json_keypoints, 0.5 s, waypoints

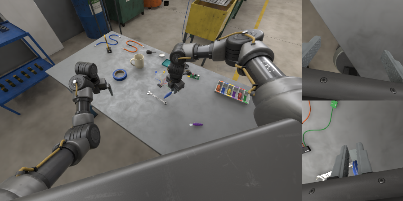R 552 -292 87, 4 -10 -99, -94 -35 0, 15. L 613 161 116, 0 0 -100, 0 -100 0, 110. Base. Camera 118 -19 722, 53 -14 -84, -26 -97 0
{"right": {"points": [548.2, -280.0, 206.3, 568.8, -285.7, 87.0, 536.2, -297.7, 87.0]}, "left": {"points": [612.6, 161.2, 236.5, 612.6, 96.1, 116.5, 612.6, 226.1, 116.4]}, "base": [0.0, 0.0, 0.000]}

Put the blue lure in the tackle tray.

{"right": {"points": [533.2, -468.6, 203.4, 560.0, -485.0, 86.8, 536.6, -499.6, 86.7]}, "left": {"points": [612.5, 161.2, 236.9, 612.5, 96.2, 116.9, 612.5, 226.2, 116.9]}}
